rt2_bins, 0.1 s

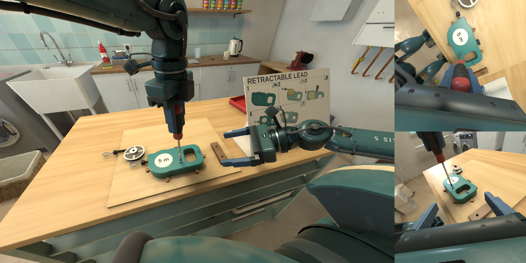R 338 -225 107, 51 77 -39, 83 -56 -1, 110. L 387 -89 198, -1 0 -100, 68 -73 -1, 29. Base. Camera 109 -33 396, 73 -30 -62, -38 -93 0

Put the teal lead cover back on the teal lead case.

0 128 128 128 128 128 128 0 128 128 124 128 128 129 254 128 128 128
